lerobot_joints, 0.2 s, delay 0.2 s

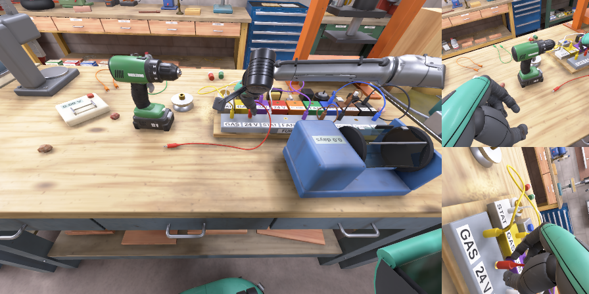R joints 112 53 -110 111 49 -73 49, 564 -238 82, 11 -44 -89, 98 18 4, 10, tips 15 29 125, 15 65 126, 7 44 74, -10 40 66, -21 40 59. L joints 15 99 15 107 129 -71 12, 426 297 280, -16 -45 -88, -95 31 1, 10, tips 15 -29 124, 15 -65 126, 7 -43 74, -10 -40 66, -22 -39 59. Torso joints 250. Base. Head -14 40. Camera 133 -21 402, 66 -19 -73, -25 -97 3
{"right_j1.pos": 112.4, "right_j2.pos": 52.8, "right_j3.pos": -109.7, "right_j4.pos": 111.3, "right_j5.pos": 48.8, "right_j6.pos": -73.2, "right_j7.pos": 48.9, "right_grip.pos": 10, "right_thumb_x.pos": 15.0, "right_thumb_y.pos": 29.4, "right_thumb_z.pos": 124.7, "right_index_x.pos": 14.9, "right_index_y.pos": 64.9, "right_index_z.pos": 125.6, "right_middle_x.pos": 6.6, "right_middle_y.pos": 43.9, "right_middle_z.pos": 74.0, "right_ring_x.pos": -9.6, "right_ring_y.pos": 40.2, "right_ring_z.pos": 66.1, "right_little_x.pos": -20.9, "right_little_y.pos": 39.5, "right_little_z.pos": 59.5, "left_j1.pos": 15.2, "left_j2.pos": 99.3, "left_j3.pos": 15.5, "left_j4.pos": 106.6, "left_j5.pos": 128.9, "left_j6.pos": -70.6, "left_j7.pos": 12.0, "left_grip.pos": 11, "left_thumb_x.pos": 15.4, "left_thumb_y.pos": -28.7, "left_thumb_z.pos": 124.1, "left_index_x.pos": 15.1, "left_index_y.pos": -64.8, "left_index_z.pos": 125.8, "left_middle_x.pos": 6.6, "left_middle_y.pos": -43.2, "left_middle_z.pos": 73.7, "left_ring_x.pos": -10.3, "left_ring_y.pos": -40.3, "left_ring_z.pos": 65.7, "left_little_x.pos": -21.7, "left_little_y.pos": -38.9, "left_little_z.pos": 59.4, "t1.pos": 249.7, "forward.pos": 0.0, "left.pos": 0.0, "turn_left.pos": 0.0, "pan.pos": -14.3, "tilt.pos": 40.2}

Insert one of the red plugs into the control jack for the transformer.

{"right_j1.pos": 110.9, "right_j2.pos": 61.2, "right_j3.pos": -105.1, "right_j4.pos": 111.6, "right_j5.pos": 56.7, "right_j6.pos": -62.1, "right_j7.pos": 46.7, "right_grip.pos": 11, "right_thumb_x.pos": 14.3, "right_thumb_y.pos": 29.0, "right_thumb_z.pos": 124.5, "right_index_x.pos": 14.8, "right_index_y.pos": 65.1, "right_index_z.pos": 125.5, "right_middle_x.pos": 6.6, "right_middle_y.pos": 43.9, "right_middle_z.pos": 74.0, "right_ring_x.pos": -9.6, "right_ring_y.pos": 39.8, "right_ring_z.pos": 66.5, "right_little_x.pos": -20.7, "right_little_y.pos": 39.6, "right_little_z.pos": 59.6, "left_j1.pos": 15.3, "left_j2.pos": 99.2, "left_j3.pos": 15.5, "left_j4.pos": 106.6, "left_j5.pos": 128.9, "left_j6.pos": -70.7, "left_j7.pos": 12.0, "left_grip.pos": 11, "left_thumb_x.pos": 15.3, "left_thumb_y.pos": -28.7, "left_thumb_z.pos": 124.1, "left_index_x.pos": 15.0, "left_index_y.pos": -64.1, "left_index_z.pos": 125.8, "left_middle_x.pos": 6.5, "left_middle_y.pos": -43.2, "left_middle_z.pos": 73.9, "left_ring_x.pos": -10.5, "left_ring_y.pos": -40.6, "left_ring_z.pos": 64.9, "left_little_x.pos": -20.7, "left_little_y.pos": -38.9, "left_little_z.pos": 58.7, "t1.pos": 249.3, "forward.pos": 0.0, "left.pos": 0.2, "turn_left.pos": 0.0, "pan.pos": -14.3, "tilt.pos": 40.2}
